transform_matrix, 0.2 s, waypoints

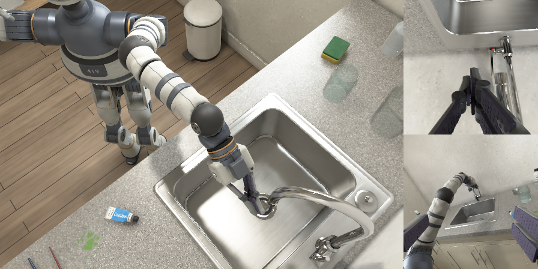R 226 -103 1255, 42 90 -7, 81 -41 -42, 120. L 565 546 1136, 60 49 -63, -64 77 0, 0. Camera 743 463 1864, -43 -6 -90, -8 100 -3
right matrix: 0.409 0.809 0.423 0.226 -0.122 -0.411 0.904 -0.103 0.904 -0.421 -0.069 1.255; gripper: 0.120
left matrix: -0.486 -0.640 0.595 0.565 -0.407 0.768 0.494 0.546 -0.773 -0.003 -0.634 1.136; gripper: 0.000

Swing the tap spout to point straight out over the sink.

right matrix: 0.409 0.809 0.422 0.226 -0.121 -0.410 0.904 -0.103 0.904 -0.421 -0.070 1.255
left matrix: -0.493 -0.635 0.595 0.571 -0.402 0.773 0.491 0.571 -0.772 0.003 -0.636 1.135
